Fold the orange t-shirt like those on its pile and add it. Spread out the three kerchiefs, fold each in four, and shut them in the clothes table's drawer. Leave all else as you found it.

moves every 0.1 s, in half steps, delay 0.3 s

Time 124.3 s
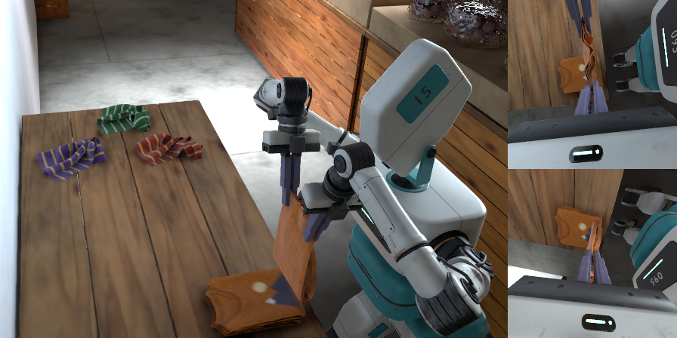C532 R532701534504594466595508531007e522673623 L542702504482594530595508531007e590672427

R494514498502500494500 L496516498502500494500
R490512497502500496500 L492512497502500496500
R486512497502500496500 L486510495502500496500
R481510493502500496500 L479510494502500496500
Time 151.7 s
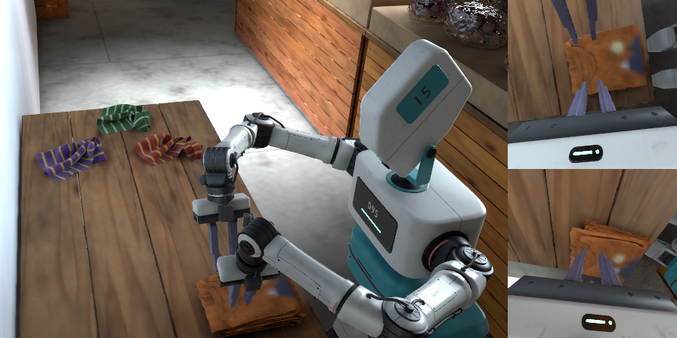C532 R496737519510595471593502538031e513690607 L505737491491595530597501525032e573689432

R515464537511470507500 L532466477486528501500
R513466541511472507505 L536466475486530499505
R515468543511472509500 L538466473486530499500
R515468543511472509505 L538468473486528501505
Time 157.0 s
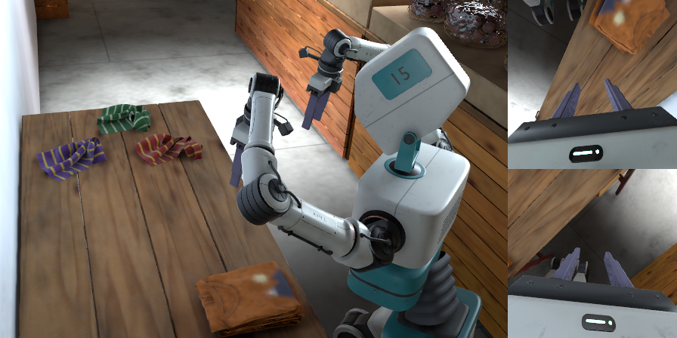C532 R557702644485598511556500583060e630663667 L504702565485598510444500417060e512664489

B500500431
B500500436
B500500441
B500500446
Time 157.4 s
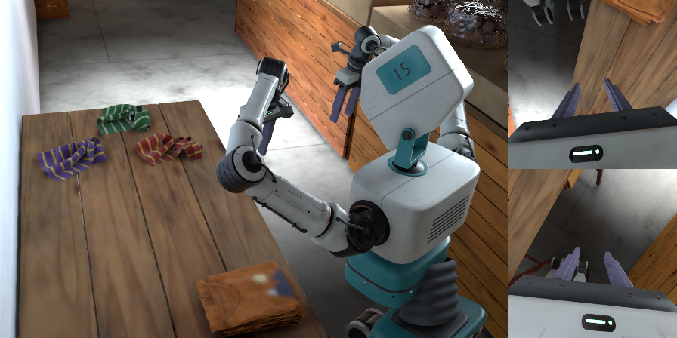C532 R584702656488598514575500566060e664663659 L512702594488598513425500434060e499664522

B500500452
B500500459
B500500465
R498500500 L498500498 B500500471
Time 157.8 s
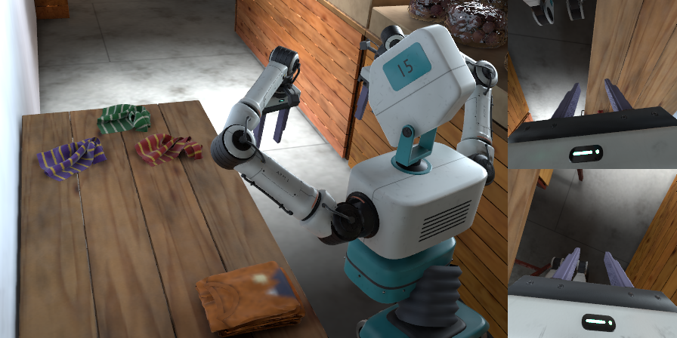C532 R604702661491598516586500551060e682663650 L522702612491598515414500448060e497664542

B500500478
B500500486
R498500498 B500500493
B503500498
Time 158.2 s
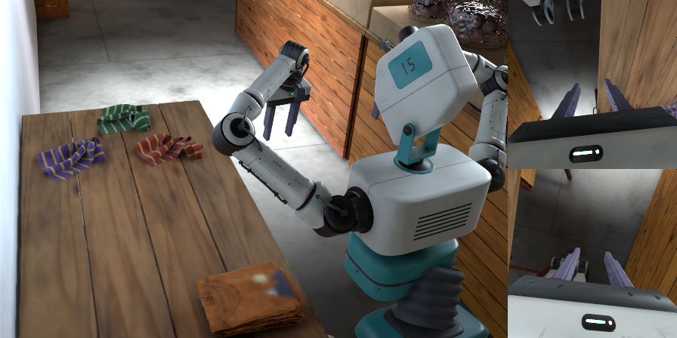C532 R614702662492598517590500543060e689663645 L529702621492598516410500456060e497664551

B509500500
B518500500
B528500500
B537500500
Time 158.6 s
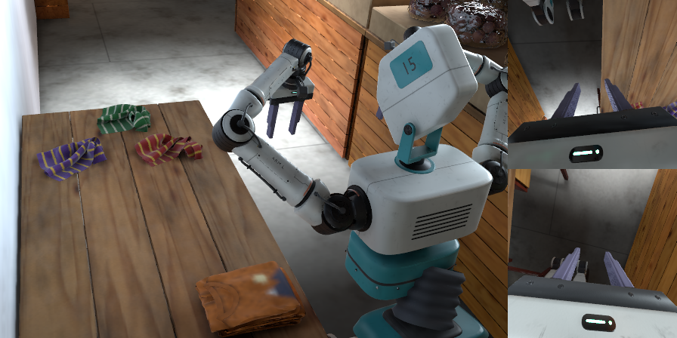C532 R617702662493598517591500541060e691663643 L530702623493598516409500459060e497664555

B545500500
R500502502 B552500500
B557500500
B562500500
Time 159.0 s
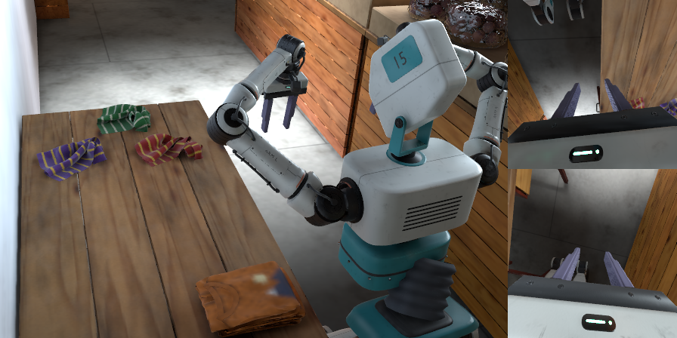C532 R611702674493598517591500541060e685663658 L525702636493598516409500459060e490664570

B565500500
B567500500
L500500500 B568500500
B568500500
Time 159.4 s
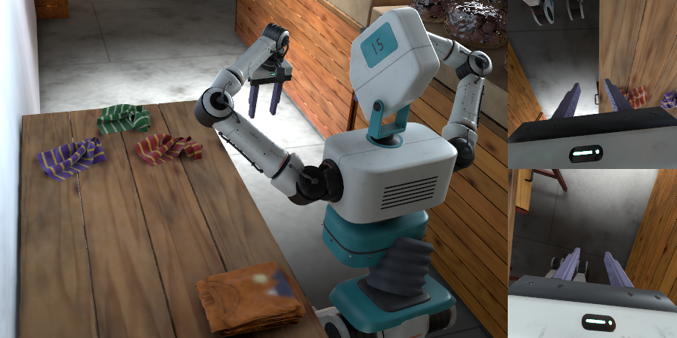C532 R601702698493598517591500541060e674663683 L514702660493598516409500459060e479664594

B567500500
B564500501
B560500501
B554500500
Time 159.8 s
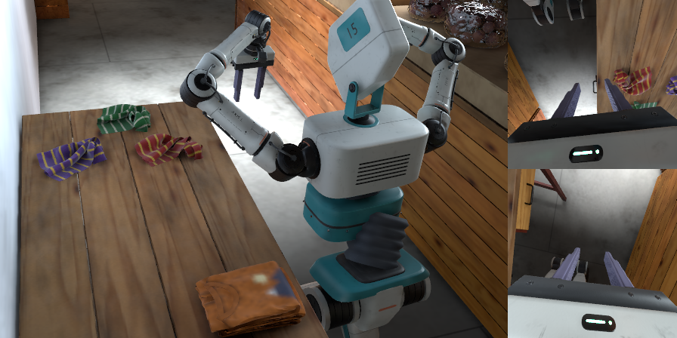C532 R589702726493598517591500541060e662663710 L502702687493598516409500459060e467664622

B548500500
B541500500
B533500500
B524500500
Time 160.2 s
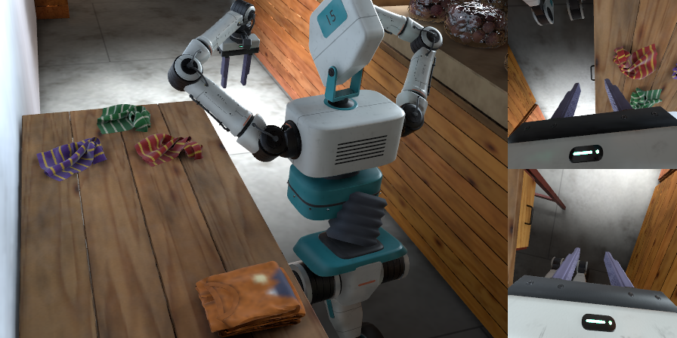C532 R578702749493598517591500541060e652663733 L492702711493598516409500459060e457664644

B514500500
B506500500
B501500503
B500500509
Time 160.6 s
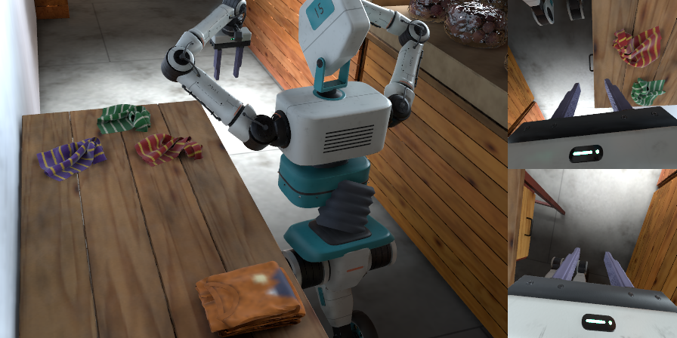C532 R573702761493598517591500541060e647663743 L487702723493598516409500459060e453664654

B502500517
B503500524
R498500500 L498500500 B504500530
R498500500 L498500498 B505500537
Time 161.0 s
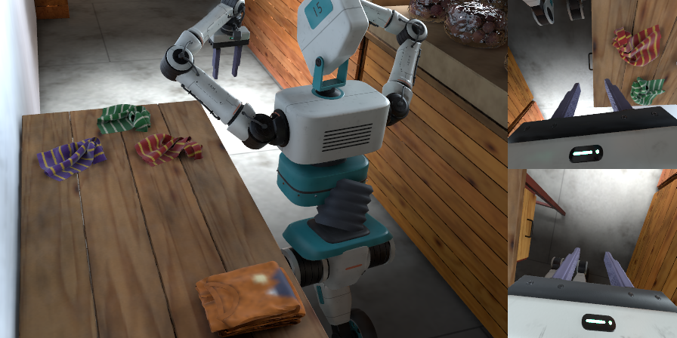C532 R571702762493598517591500543060e645663745 L485702721492598516410500457060e453664651

B505500543
B506500549
L500500498 B506501554
B507501559
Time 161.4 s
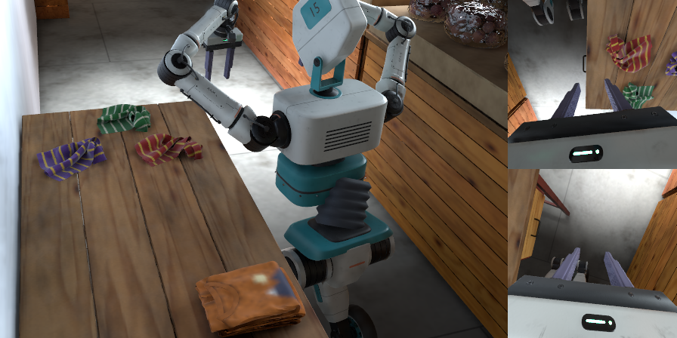C532 R558702763491598516586500551060e632663754 L477702714491598515414500448060e452664639

R498500498 B507500564
B508500568
B508501572
B508501576
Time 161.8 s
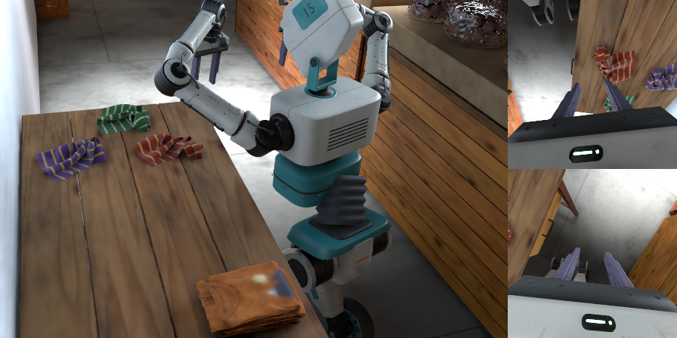C532 R538702760489598514576499565060e611663765 L466702698488598513425500434060e454664620

B509501578
B509500580
L500500500 B509500582
B509501583
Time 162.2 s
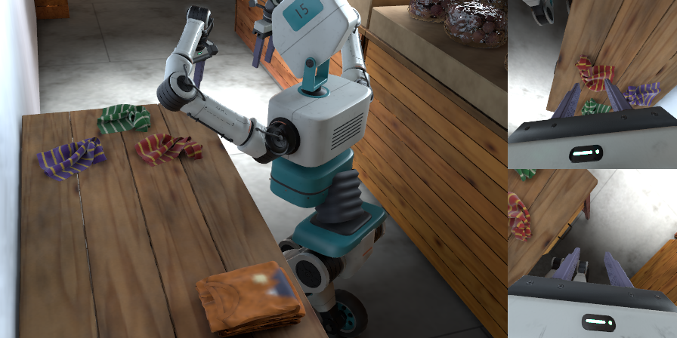C532 R511702752486598511559499581060e581663774 L455702676486598511441500419060e462664596

B510501584
B510501584
B509501583
B509501581
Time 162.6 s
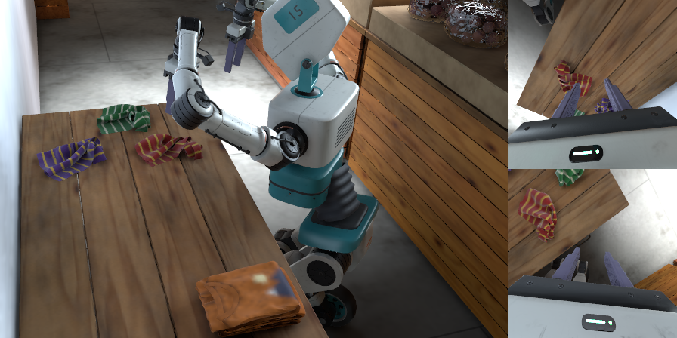C532 R488702739484598508540500592060e556663775 L451702652484598507460500408060e472664579

B509500579
B509500577
B508501575
B508501571
